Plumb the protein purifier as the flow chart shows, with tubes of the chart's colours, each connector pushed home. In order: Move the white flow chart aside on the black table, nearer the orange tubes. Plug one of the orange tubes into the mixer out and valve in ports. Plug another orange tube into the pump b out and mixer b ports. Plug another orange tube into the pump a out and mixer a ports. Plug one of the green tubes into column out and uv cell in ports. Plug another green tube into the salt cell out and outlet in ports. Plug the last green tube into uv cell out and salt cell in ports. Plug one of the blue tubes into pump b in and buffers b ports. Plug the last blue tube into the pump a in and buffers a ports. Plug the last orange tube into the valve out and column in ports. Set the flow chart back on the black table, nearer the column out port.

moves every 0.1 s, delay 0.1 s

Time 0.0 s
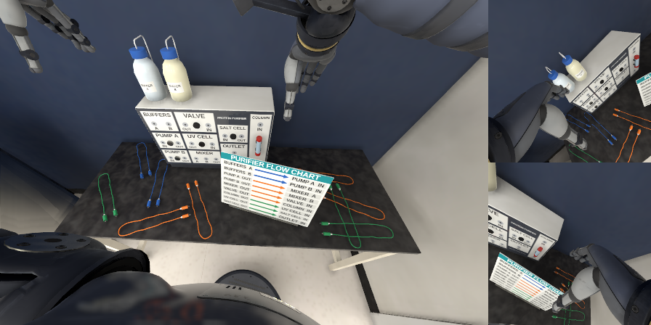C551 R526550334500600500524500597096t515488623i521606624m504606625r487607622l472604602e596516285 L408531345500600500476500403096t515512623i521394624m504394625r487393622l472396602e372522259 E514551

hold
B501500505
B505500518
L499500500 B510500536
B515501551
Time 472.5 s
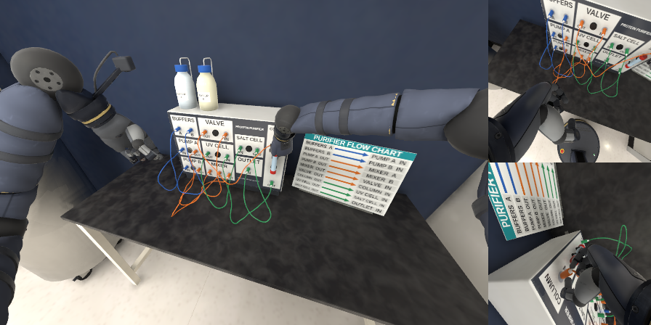C535 R534575396485526595530593480011t517528606i518565607m506543573r490540567l478539559e581520298 L449558333562575477533448421021t516478606i517428607m506457574r490460566l478461560e385569291 E504534

hold
Rm499500501r500500499
hold
hold
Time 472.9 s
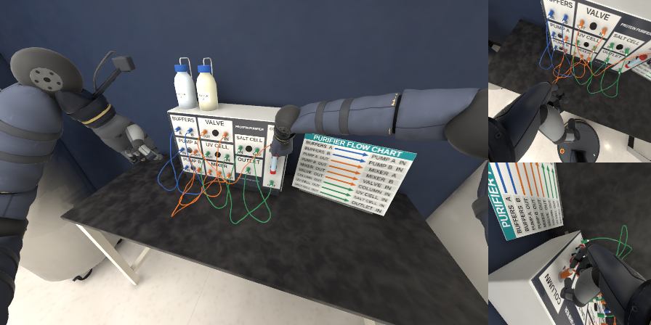C535 R533575396484526595530593480011t517528606i518566607m506544574r490540566l478539559e581520298 L449558333562575477533448421021t516478606i517428607m506457574r490460566l478461560e385569291 E504534

Rm500500501
hold
hold
hold
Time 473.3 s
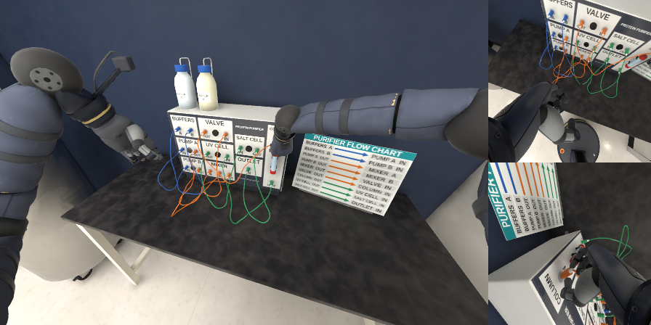C535 R533575396484526595530593480011t517528606i518566607m506544575r490540566l478539559e581520298 L449558333562575477533448421021t516478606i517428607m506457574r490460566l478461560e385569291 E504534

hold
hold
R501500500t500502500i500499500
R502500500t500505500i500495500m501500500
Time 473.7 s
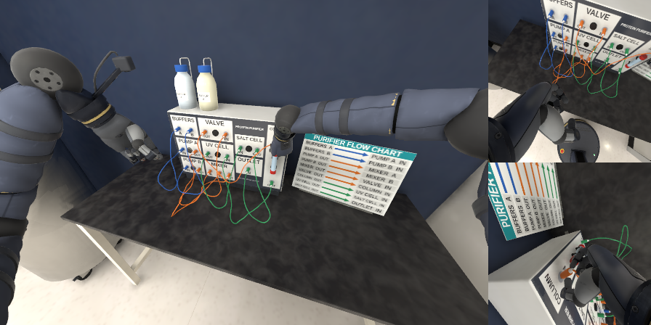C535 R534575396484526595530593480011t517529606i518565607m506544575r490540566l478539559e581520298 L449558333562575477533448421021t516478606i517428607m506457574r490460566l478461560e385569291 E504534

R502499500
R502499500i500495500
Ri500495500
Rt500501500m499500500
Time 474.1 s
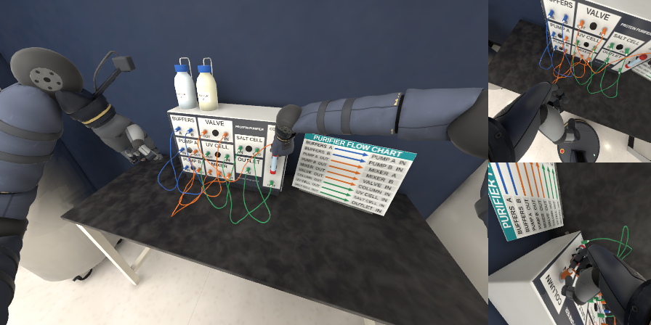C535 R534574395484526595530593480004t517533607i518560608m507544574r490540566l478539559e581519298 L449558333562575477533448421021t516478606i517428607m506457574r490460566l478461560e385569291 E504534

Rt500499499i500498499
Rt501503498i501496498m500500498r500500498l501501498
Rt501506497i501494497m500500497r500500497
Rm500500497r500500497l501501497
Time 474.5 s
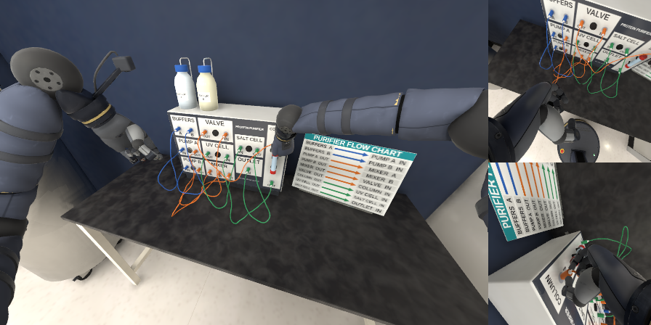C535 R534574395484526595530593480003t517533606i518558607m506544571r490540564l479540558e582519298 L449558333562575477533448421021t516478606i517428607m506457574r490460566l478461560e385569291 E504534

Rt501507497i501494497m500500497r500500497
Rm500500497r500500497l500500498
Rm500500497r500500497l500500498
Rm500500497r500500497l500500498
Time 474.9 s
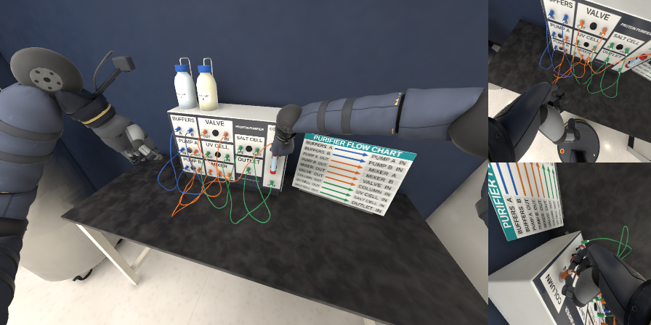C535 R534574395484526595530593480003t517533607i518557607m506544567r490540561l479540555e582519298 L449558333562575477533448421021t516478606i517428607m506457574r490460566l478461560e385569291 E504534

hold
Rm500500497r500501497l500501498
hold
hold
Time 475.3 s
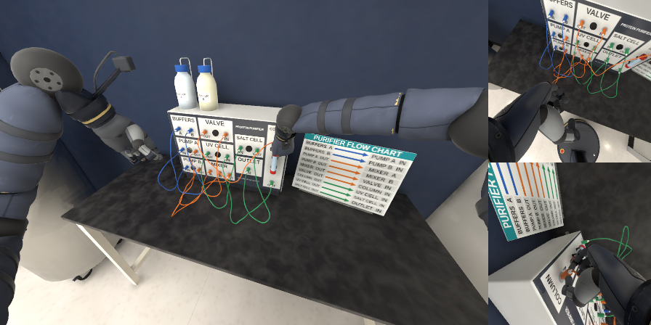C535 R534574395484526595530593480003t517533607i518557607m506545564r490541558l478541553e582519298 L449558333562575477533448421021t516478606i517428607m506457574r490460566l478461560e385569291 E504534

Rm500501499r500501499l500501498
hold
R500501501501502500500
R499502501502505499500r499501499
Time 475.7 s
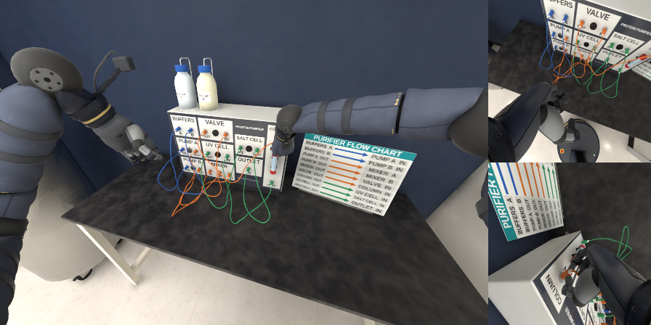C535 R534574395485525596529593480004t517533607i518557607m506546563r490542557l478542551e581519298 L449558333562575477533448421021t516478606i517428607m506457574r490460566l478461560e385569291 E504534

R498502501503507499500
R498502501503509499500e491505505
R498502502503509499500e494511508
R498502502504509499500e494513509
